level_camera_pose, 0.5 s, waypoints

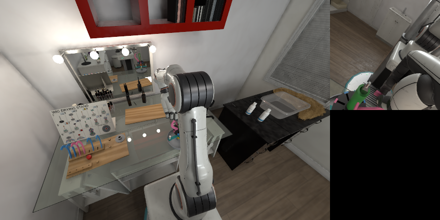R 75 562 501, 11 99 -3, 39 -7 -92, 0, tips 23 57 175, 24 77 177, 9 64 89, -14 61 80, -31 60 72. Base. Camera 873, 0 69 72, 100 0 0
R519640375511599497539493408000t500500500i500500500m500500500r500500500l500500500 B500500500

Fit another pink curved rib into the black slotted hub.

R519643375511599498539493408000t505528488i504473488l501500500
